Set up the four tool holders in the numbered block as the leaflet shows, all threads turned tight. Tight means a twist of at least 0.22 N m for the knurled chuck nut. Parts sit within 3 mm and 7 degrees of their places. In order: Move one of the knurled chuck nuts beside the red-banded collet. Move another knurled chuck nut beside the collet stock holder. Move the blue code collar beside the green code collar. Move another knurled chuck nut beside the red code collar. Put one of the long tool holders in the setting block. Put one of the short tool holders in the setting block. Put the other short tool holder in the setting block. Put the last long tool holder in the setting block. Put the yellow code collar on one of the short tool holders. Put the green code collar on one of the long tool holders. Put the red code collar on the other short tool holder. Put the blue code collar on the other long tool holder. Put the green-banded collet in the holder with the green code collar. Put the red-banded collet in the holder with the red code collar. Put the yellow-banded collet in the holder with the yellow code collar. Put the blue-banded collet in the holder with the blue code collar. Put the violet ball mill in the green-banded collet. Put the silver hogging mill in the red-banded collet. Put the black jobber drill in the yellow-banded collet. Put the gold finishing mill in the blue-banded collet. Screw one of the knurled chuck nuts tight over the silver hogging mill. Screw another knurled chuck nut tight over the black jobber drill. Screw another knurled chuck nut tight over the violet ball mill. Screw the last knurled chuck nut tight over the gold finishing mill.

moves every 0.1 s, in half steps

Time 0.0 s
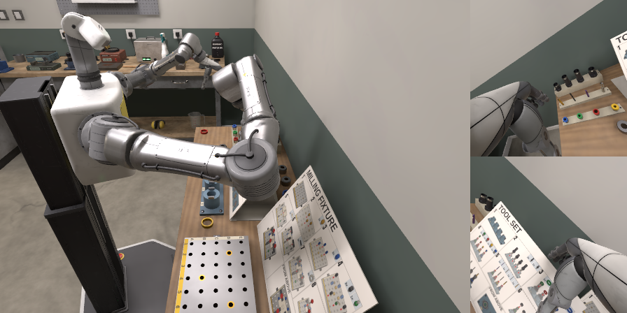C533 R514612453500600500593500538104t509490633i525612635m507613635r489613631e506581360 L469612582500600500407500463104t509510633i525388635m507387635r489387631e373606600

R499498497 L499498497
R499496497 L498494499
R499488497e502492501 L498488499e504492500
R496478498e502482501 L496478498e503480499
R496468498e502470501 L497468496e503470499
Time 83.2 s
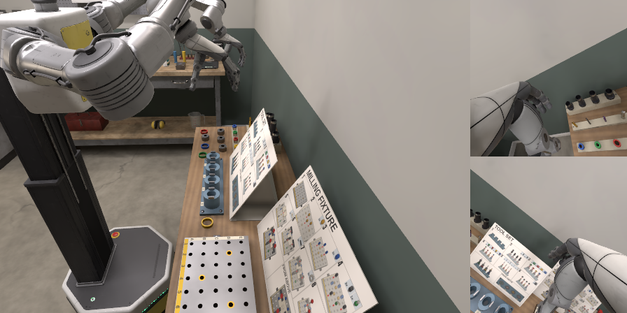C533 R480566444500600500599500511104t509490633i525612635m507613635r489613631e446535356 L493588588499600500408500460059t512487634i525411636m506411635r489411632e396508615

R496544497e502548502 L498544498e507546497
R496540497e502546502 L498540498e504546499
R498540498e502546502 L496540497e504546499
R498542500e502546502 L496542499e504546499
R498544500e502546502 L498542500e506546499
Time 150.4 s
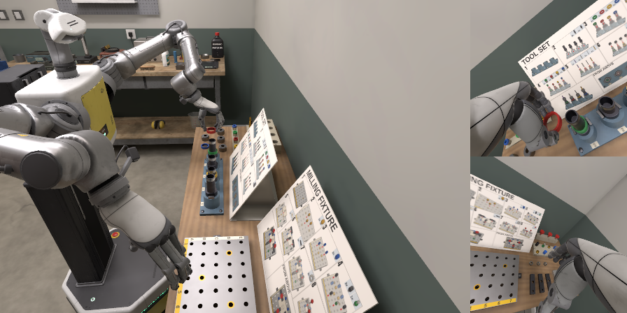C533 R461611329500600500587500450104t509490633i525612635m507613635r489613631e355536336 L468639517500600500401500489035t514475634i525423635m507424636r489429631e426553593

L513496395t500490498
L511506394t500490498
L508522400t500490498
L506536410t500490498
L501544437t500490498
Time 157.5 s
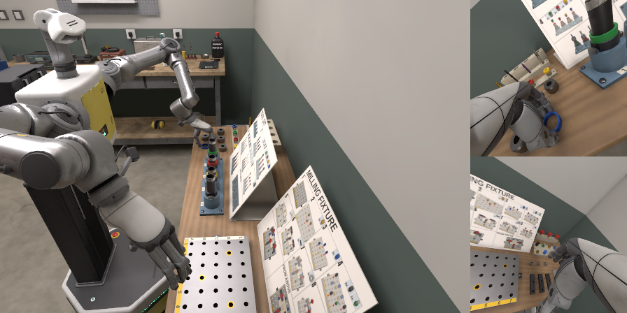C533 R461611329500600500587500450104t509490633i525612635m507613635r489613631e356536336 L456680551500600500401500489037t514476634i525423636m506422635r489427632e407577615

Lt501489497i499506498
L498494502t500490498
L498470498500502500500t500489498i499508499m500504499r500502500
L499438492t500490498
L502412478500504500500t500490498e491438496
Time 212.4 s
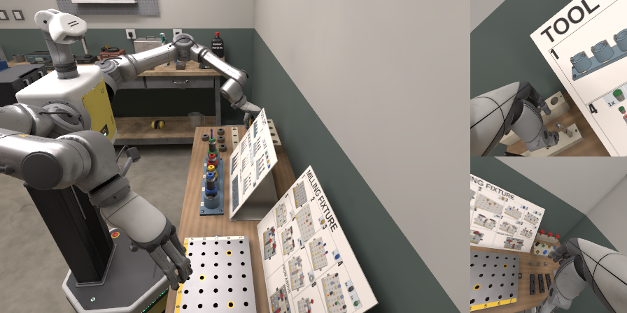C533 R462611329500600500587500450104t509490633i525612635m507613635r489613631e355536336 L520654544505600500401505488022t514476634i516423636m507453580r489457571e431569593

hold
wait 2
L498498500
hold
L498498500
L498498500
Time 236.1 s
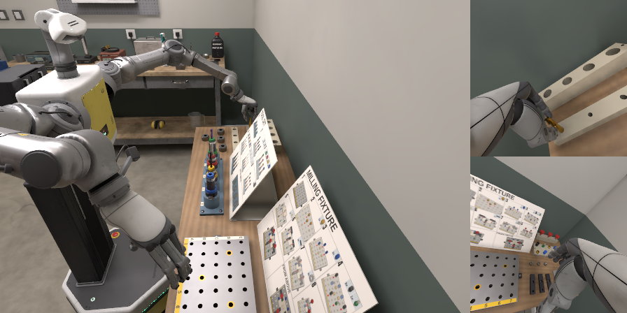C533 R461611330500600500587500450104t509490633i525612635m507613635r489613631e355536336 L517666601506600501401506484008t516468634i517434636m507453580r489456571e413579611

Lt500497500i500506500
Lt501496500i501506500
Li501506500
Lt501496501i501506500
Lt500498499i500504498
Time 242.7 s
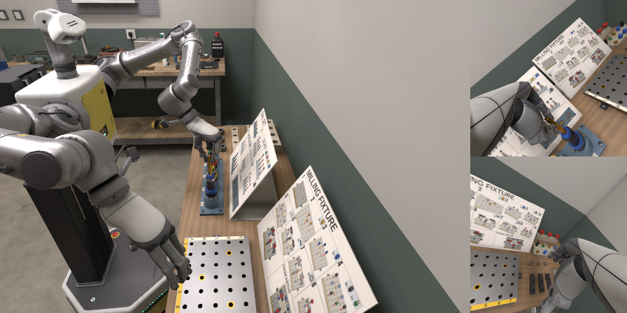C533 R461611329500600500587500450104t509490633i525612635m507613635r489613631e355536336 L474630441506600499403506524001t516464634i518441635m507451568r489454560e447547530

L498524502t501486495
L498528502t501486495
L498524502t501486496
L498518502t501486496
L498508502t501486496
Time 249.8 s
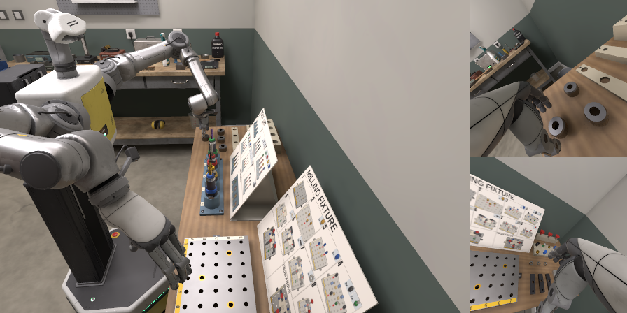C533 R461611329500600500587500450104t509490633i525612635m507613635r489613631e355536336 L454672571500600500501500400062t512488634i525409636m506410636r488409631e422568602

L496538499t501492500i500508500m500508500r500508500
L498532502t502490500i500510500m500510500r500510500
L498520502t502489501i500510500m500511500r500511500
L498510502t502490501i500511500m500511500r500511500
L498504502t501491500i500506500m500505500r500505500
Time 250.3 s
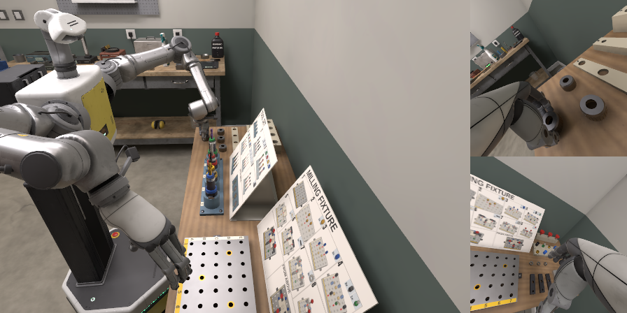C533 R461611329500600500587500450104t509490633i525612635m507613635r489613631e355536336 L454678571500600500501500400037t514476635i525423636m506423636r488424631e424572601

Lt500499499i500502499m500501499r500505500
Lt501490497i499505498m500502498r500504500
Lt502482495i499510497m500506498
Lt502475493i499513497m500507498
Lt502477494
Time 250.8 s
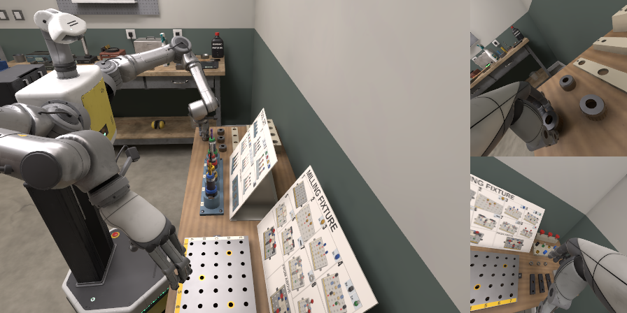C533 R461611329500600500587500450104t509490633i525612635m507613635r489613631e355536336 L454679571500600500501500400034t515474634i525424635m506424635r489430631e424573601

L496486497500496500500t502478494m500507498
L496462489500490500500t502478494
L494442477500480498500t502478494i498514497
L491432462500470500500t502478494
L491430450500462500500t501478494e519472475
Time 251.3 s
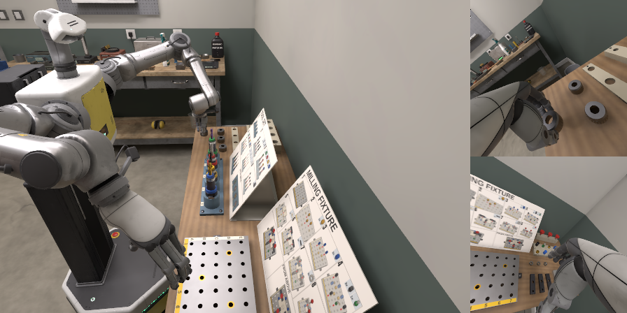C533 R461611330500600500587500450104t509490633i525612635m507613635r489613631e355536336 L453668566500600500515500401034t515474634i525424635m506424635r489430631e425568600

L492430444500460500500t501478494
L492432440500460500500t501478494
L495436438498460502500t501478494
L497438437498460502500t501478494
L498440433500460500500t501478494
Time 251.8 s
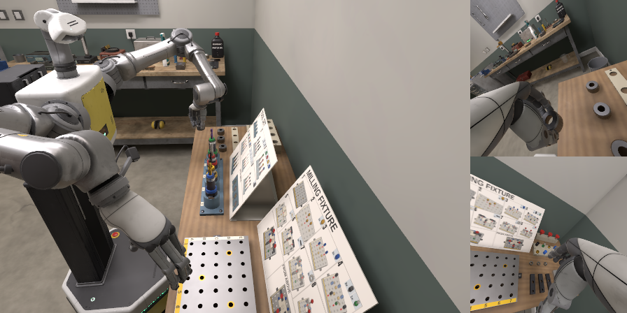C533 R461611329500600500587500450104t509490633i525612635m507613635r489613631e355536336 L452650549500600500552500415034t515474634i525424636m506424635r489430631e430563593

L500442431500460500500t501478494
L502444429498460500500t501478494e525484460
L506446430498460500500t501478494e526484456
L507448428500462500500t501478494e526486456
L511450427498462500500t501479494e526492454
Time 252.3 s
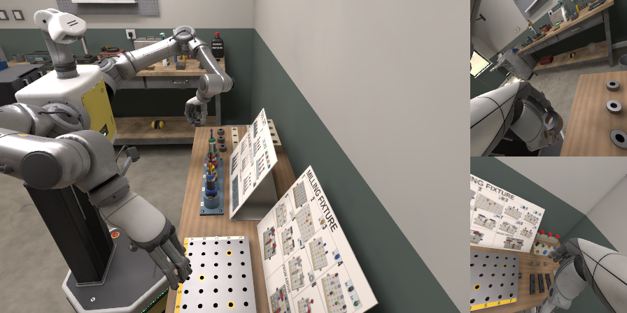C533 R461611329500600500587500450104t509490633i525612635m507613635r489613631e355536336 L453636530500600501578500438034t515474634i525424636m506424635r489430631e436558582

L513454425498460500500t501479494e524492456
L516458424498460500500t501478494e524494454
L520462422498460500500t501479494e525496452
L524468423498460500500t501479494e525500450
L528472422498460500500t501479494e524500447
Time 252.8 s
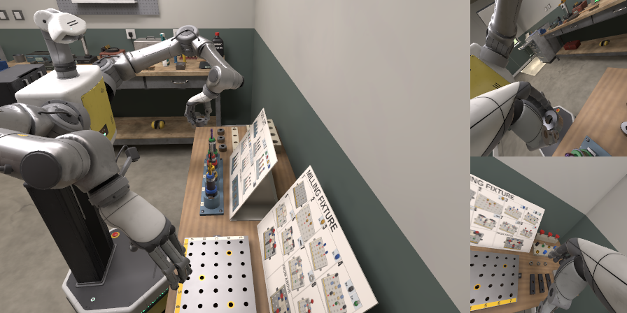C533 R461611329500600500587500450104t509490633i525612635m507613635r489613631e355536336 L458627511500600501594500466034t515474634i525424636m506424635r489430631e442556570

L530480422498460500500t501479494
L534488423498460498500t501479494
L540500426498460498500t501479494
L543512428498462498500t501479494
L539524442498466500500t501479494
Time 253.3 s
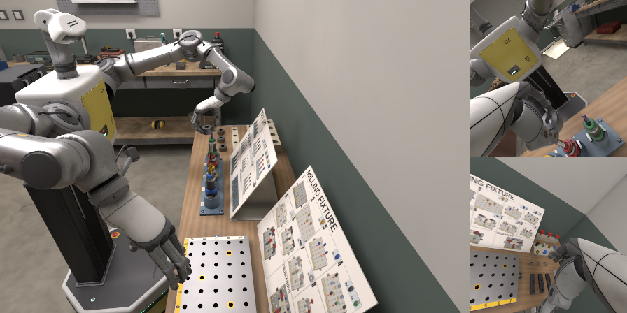C533 R461611329500600500587500450104t509490633i525612635m507613635r489613631e355536336 L468625489499600501600500504034t515474634i525424636m506424635r488430631e448559556

L527534462498474500500t501479494
L516530480498484498500t500479494
Lt500479494
L498502502500498498500t500479494
Lt500479494
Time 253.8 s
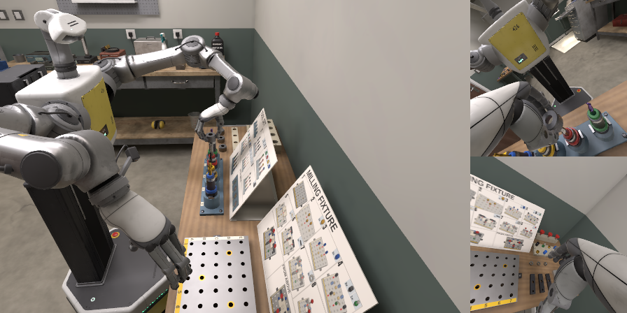C533 R461611330500600500587500450104t509490633i525612635m507613635r489613631e355536336 L471630485500600501599500514034t515474634i525424636m506424635r489430631e450564552

Lt500479494
L500506500t500479494
L502518498498500500500t500479494
L500526498t500479494
L498528500t500479494
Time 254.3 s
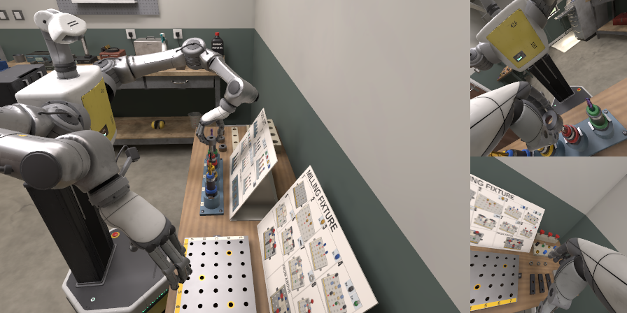C533 R461611329500600500587500450104t509490633i525612635m507613635r489613631e355536336 L472634484500600500599500514034t515474634i525424636m506424635r489430631e451566552

L498530502500500498500t500479494
L497530504t500479494
L496534501t500479494
L496544501t500479494
L497550504t500479494
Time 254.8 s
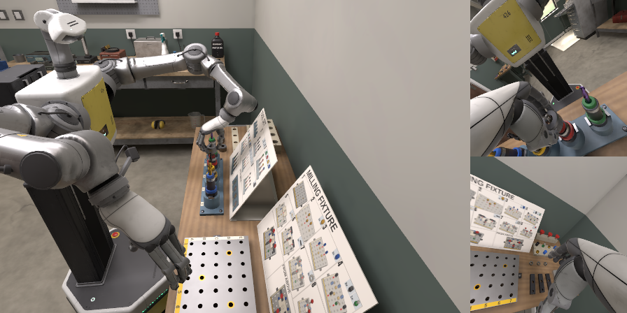C533 R461611329500600500587500450104t509490633i525612635m507613635r489613631e355536336 L472643484500600500599500514034t515474634i525424636m506424635r489430631e452572551

L497546504t500479494
L498536502t500479494
L498522502t500479494
L498508502t500479495
Lt500479494
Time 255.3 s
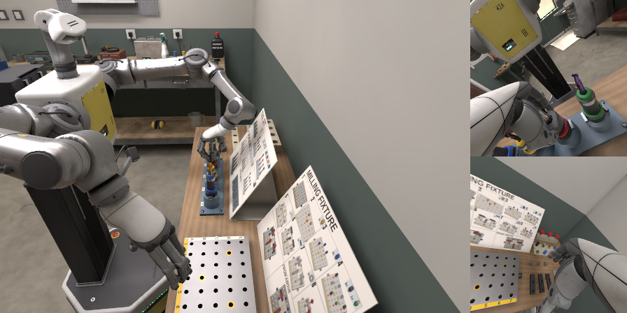C533 R461611329500600500587500450104t509490633i525612635m507613635r489613631e355536336 L472652485500600500599500514034t515474634i525424636m506424635r489430631e452577551

Lt500479494
Lt500479494
Lt500479494
L498500502500524500500t500479494
L498500502500568500500t499479494e509490441
L498500500500600498500t499479494
L498500500500612498500t499479494
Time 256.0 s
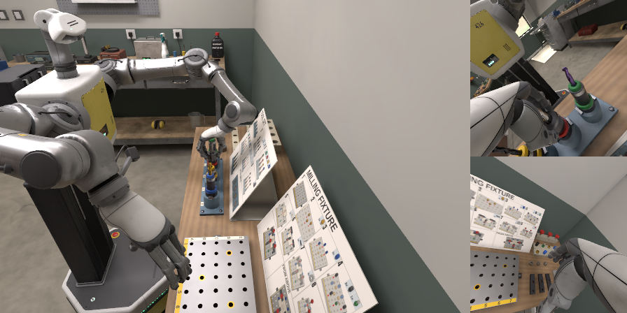C533 R461611329500600500587500450104t509490633i525612635m507613635r489613631e355536336 L472652485500600500597500474034t515474634i525424636m506424635r489430631e454575542

L500500502500614498500t499479494i499514496
L500500502502614500500t499479494
L500500502502614498500t499479494e494456456
L500498502500616498500t499479494
L500498502500614498500t499479494
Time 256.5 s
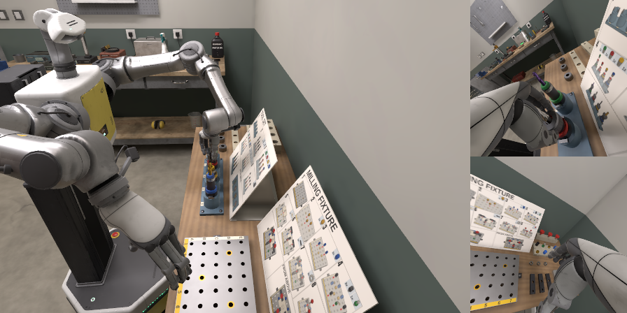C533 R461611329500600500587500450104t509490633i525612635m507613635r489613631e355536336 L471652485500600499528499404034t515474634i525424635m506424635r489430631e453565530

L500498502500614500500t499479494
L500500502500614500500t499479495e486448510
L500500500500614498500t499479495
L500498500500614498500t499479494
L500500500500614500500t499478494
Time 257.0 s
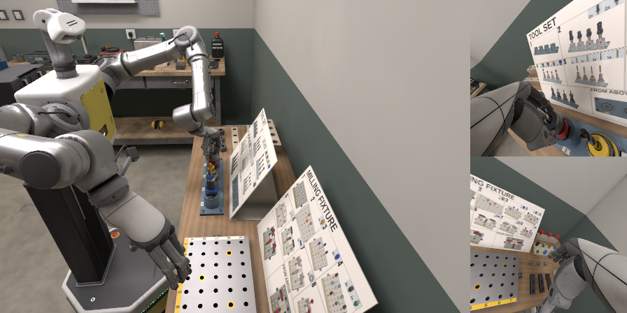C533 R461611329500600500587500450104t509490633i525612635m507613635r489613631e356536336 L472652485500600500432500426034t514474634i525424635m506425635r489430631e449552535

L500500502500612500500t499478494
L500500500498612500500t499478494i499513497
L498500500498612500500t499478494e475480585
L498500500500612500500t499478494
L498500500500610500500t499478494
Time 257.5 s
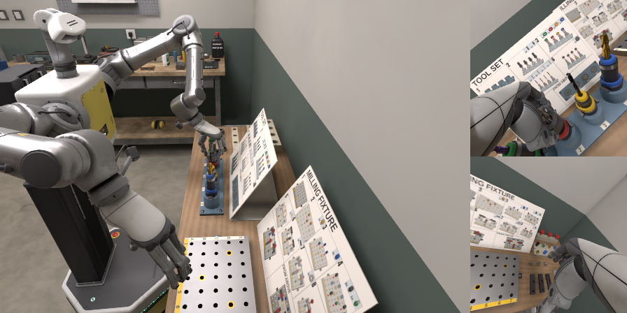C533 R461611330500600500587500450104t509490633i525612635m507613635r489613631e356536336 L472652485500600501402499520034t514475634i525424635m506425635r489430631e443545556

L498502502500608502500t499478494e471470539
L498500502498588502500t499478494
L500498500496546499500t499478494
Lt499478494
Lt499478494
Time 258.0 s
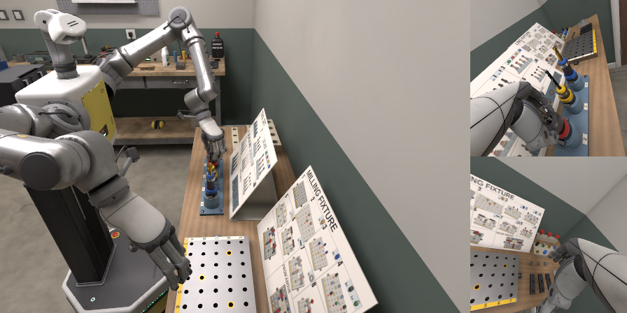C533 R461611329500600500587500450104t509490633i525612635m507613635r489613631e355536336 L472652485500600501431500572034t514475634i525425635m506425635r488430631e438538560

Lt499478494
Lt499488497i499507498m500503499
L498500500500496502500t500499500i500501500m500501500
Lt500501500i500499500m500499500r500499500
L498500500500496500500
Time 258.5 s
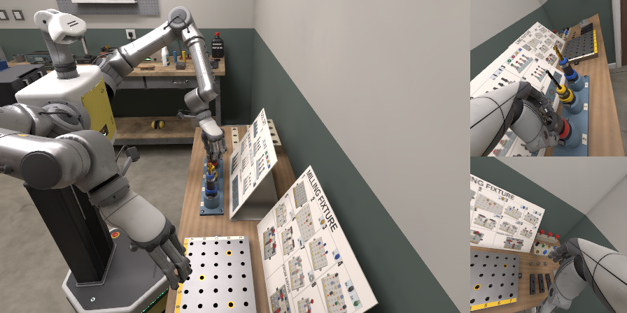C533 R461611329500600500587500450104t509490633i525612635m507613635r489613631e355536336 L472652485500600500430499571037t514477634i525424635m506424635r488430631e438538560

L498500502500492500500i500499500m500499500r500498500
L498498502500484500500t500499500i500498500m500498500r500498500
L498500502500462500500t500503500i500495500m500495500r500495500
L498500502500424500500t499505500i500495500m500494500r500491500e523540496
L500498500500396500500r500490500
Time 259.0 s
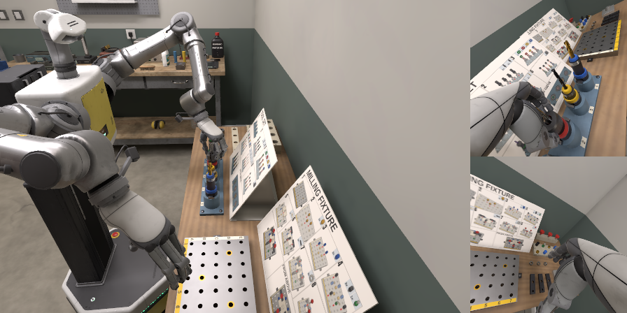C533 R461611330500600500587500450104t509490633i525612635m507613635r489613631e355536336 L472652485499600500412499548045t514480634i525419635m506419635r488424631e441544562

L500496498500386498500t500502500i500498500e536526425
L498498500500384498500
L498500500502382498500t500499500
L498500502502384498500e525528405
L495500503502384498500
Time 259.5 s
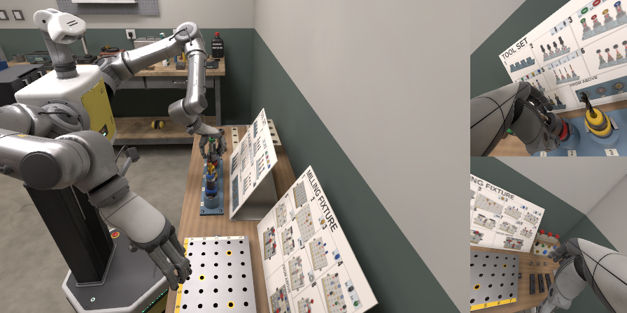C533 R461611329500600500587500450104t509490633i525612635m507613635r489613631e355536336 L472652485499600499414499449048t513482634i525417635m506417635r488417631e448551542

L496498501502384500500
L496498501502384500500
L498500502502384500500
L498500502500384500500
L498500502500386500500
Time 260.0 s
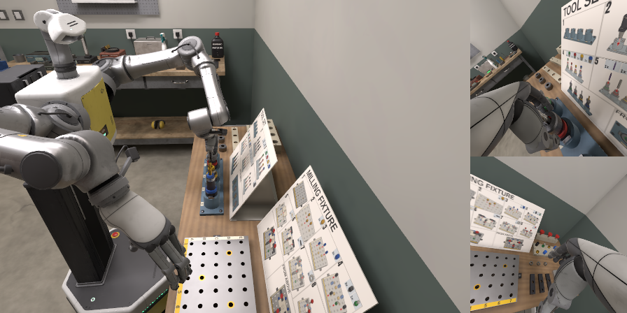C533 R461611329500600500587500450104t509490633i525612635m507613635r489613631e355536336 L472652485500600500502500400048t513481634i525417635m506417635r488417631e452563531

L498500502500386500500
L497500504500386500500e507546518
L497500504498386500500
L498500502498384500500
L498500502498384500500
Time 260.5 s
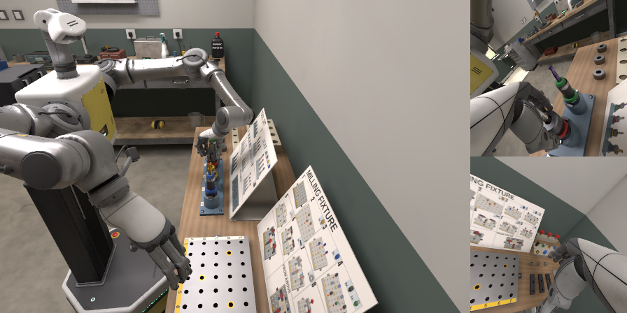C533 R461611329500600500587500450104t509490633i525612635m507613635r489613631e355536336 L472652484501600500587499450048t513481634i525417635m506417635r488417631e454575538

L497498504498384500500
L497498504498386500500
L497498504498386500500e482512592
L498498502496386499500
L498500502496384499500
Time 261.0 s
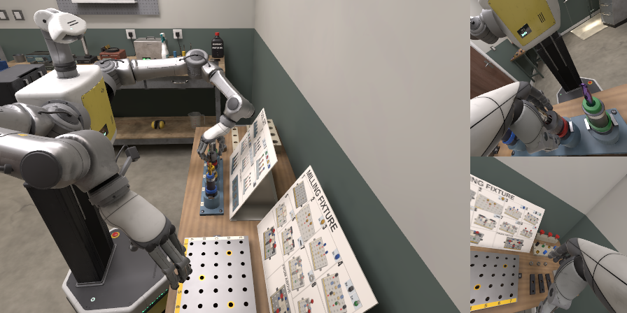C533 R461611329500600500587500450104t509490633i525612635m507613635r489613631e355536336 L472652485500600502592499540048t513481634i525417635m506417635r488417631e450579560

L498498502496384499500
L497498504498386498500e459466582
L497498504498386498500
L496496501496386497500
L496496499496388497500
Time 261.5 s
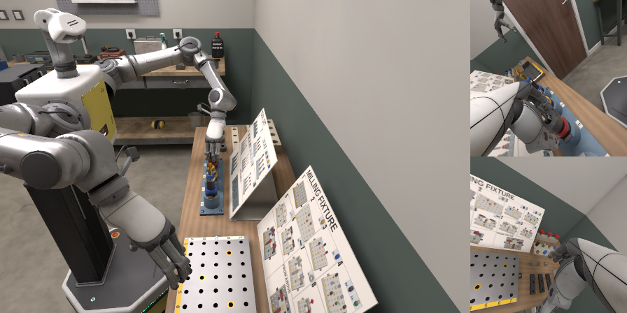C533 R461611330500600500587500450104t509490633i525612635m507613635r489613631e355536336 L472652485499600502511498599048t513481634i525417635m506417635r488417631e441567579

L496494499496406497500
L496494499496448497500
L496496501
hold
L499498506500500498500
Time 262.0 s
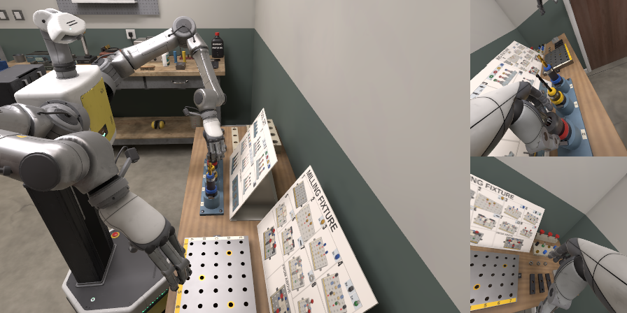C533 R461611329500600500587500450104t509490633i525612635m507613635r489613631e355536336 L472652484499600500459500591048t513481634i525417635m506417635r488417631e439548571

hold
hold
L496498499500502500500t501497500i500502500m500502500r500503500
L498498502500504500500t501493500i500506500m500506500r500507500
L499500504500504500500t502490500i500509500m500509500r500510500
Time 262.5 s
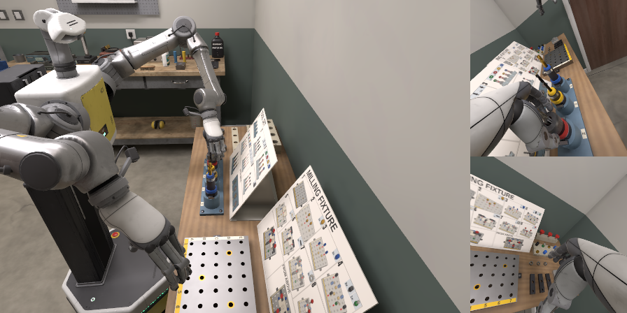C533 R461611329500600500587500450104t509490633i525612635m507613635r489613631e355536336 L472652484500600500460500591043t514479634i525420635m506420635r488420632e439548571

L498500502500510500500t500499500i500504500m500505500r500505500
L496500499500546500500t500502500i500504500m500505500r500504500
L498500500500584500500t501494499i499502500m500501500r500503500e513640555
L503500507500604500500t502483497i499506499m500502499
L499500504498610500500t502476494i499511497m500504498
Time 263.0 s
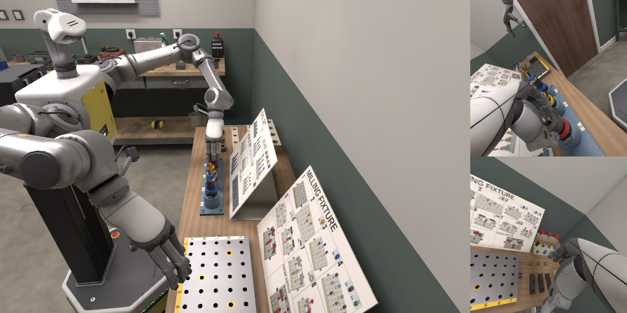C533 R461611330500600500587500450104t509490633i525612635m507613635r489613631e355536336 L472652485500600501509499600035t514476634i525423636m506425635r488428632e441570579

L498498500498610502500t502478494i499514496m500507497
L496498499500612502500t501479495i499516496m500508498r500501500
L496498499502612500500t501479495
L496498499502610500500t501479495
L498498502502610500500t501479494
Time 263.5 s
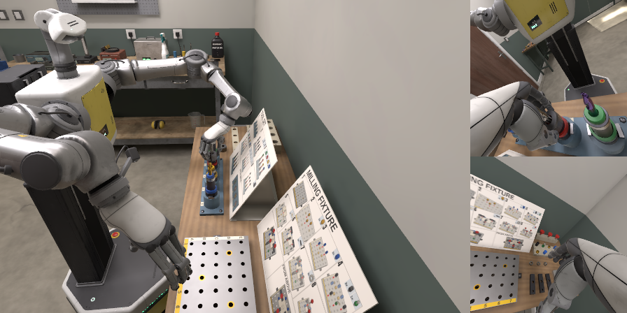C533 R461611329500600500587500450104t509490633i525612635m507613635r489613631e355536336 L472652485500600500588500547033t514474634i526424635m506425635r489429631e450580561

L498498502502610500500t501478494
L498498502502610500500t501479494
L498498502502610498500t501479494
L498498502502610498500t501479494e506466418
L500498502502610498500t501479494
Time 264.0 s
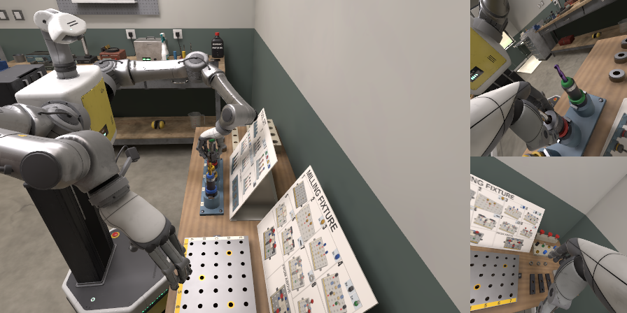C533 R461611329500600500587500450104t509490633i525612635m507613635r489613631e355536336 L472652485500600499592500461033t515474634i526424635m506425635r489429631e454576539

L500498500502610498500t501479494e497448437
L500498502502610498500t501479495e491434448
L500498502502610498500t500479495
L500496502500610498500t500479495
L500496502500612498500t500479494
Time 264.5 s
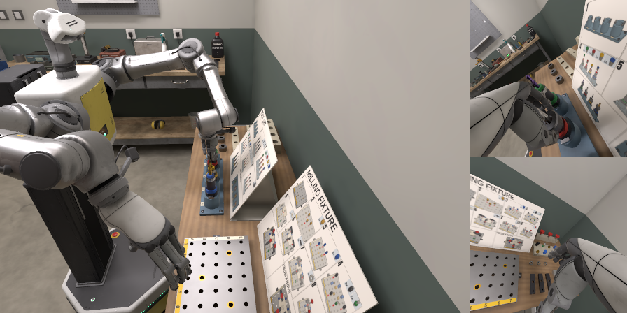C533 R461611329500600500587500450104t509490633i525612635m507613635r489613631e355536336 L471652485500600499509499400033t515474634i526424635m506425635r489429631e452562530

L500498502500612498500t500479494
L500498500500610500500t500479494
L500498500500608500500t500479494
L500498500500608498500t500479494
L498498500500610498500t500479494i498515496
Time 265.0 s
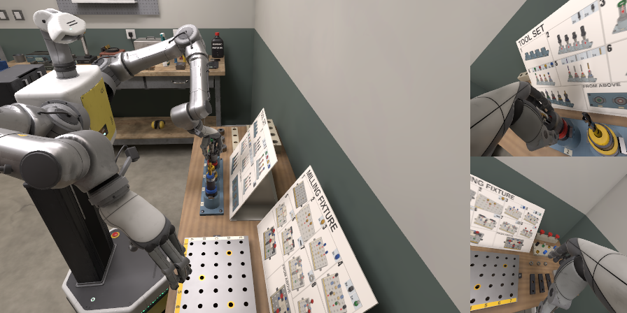C533 R461611329500600500587500450104t509490633i525612635m507613635r489613631e355536336 L472652485500600500421500439033t514475634i526424635m506425635r489429631e449551538

L498498500500608500500t500478494
L498498500500608500500t500478494
L498498500498608500500t500478494
L498498502498608500500t500478494
L498498502498604502500t500478494e470478556
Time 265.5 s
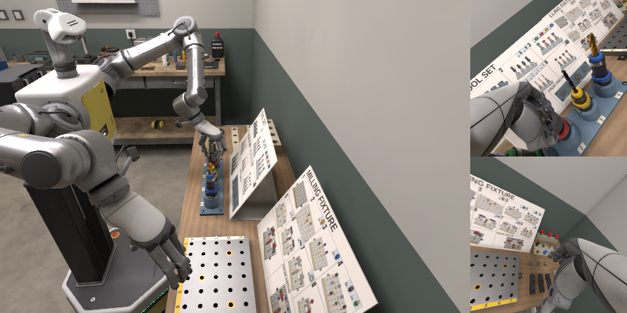C533 R461611330500600500587500450104t509490633i525612635m507613635r489613631e355536336 L472652485500600501403499523033t514475634i525425635m506426635r489429631e442546560

L496500501500598502500t500478494e475454506
L498498500498566500500t500478494
L498496500496528499500t500478494
Lt500478494
Lt500478494
